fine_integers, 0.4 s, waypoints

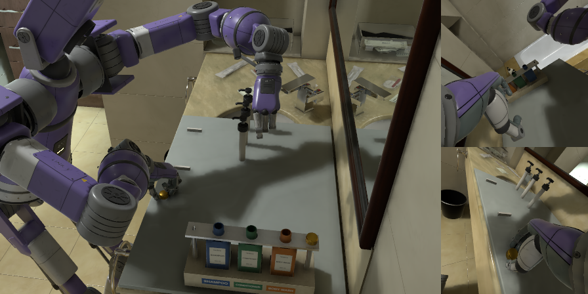R 263 128 30, 0 0 -100, 46 89 0, 28, tips 15 24 124, 23 68 125, 6 67 125, -10 40 66. L 519 204 277, 0 1 -100, -35 94 1, 32, tips 16 -15 109, 16 -79 109, 6 -44 74, -10 -40 66. Base. Camera 826 -669 921, -34 72 -60, 90 43 0
26284,12802,2964,-7410,-30504,-22,2813,1530,2445,12418,2341,6769,12503,590,6746,12497,-1035,4049,6555,51895,20414,27699,5516,-30897,-91,3199,1577,-1458,10862,1561,-7943,10894,616,-4371,7448,-1001,-4008,6600,0,0,0

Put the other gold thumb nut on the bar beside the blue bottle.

26279,12769,2953,-7425,-30558,87,1803,1540,2644,12429,2346,6239,12514,588,5997,12506,-1037,4048,6564,51882,20424,27705,5515,-30895,-92,3216,1573,-1451,10867,1544,-7932,10861,614,-4370,7438,-999,-4012,6530,-1,5,-1
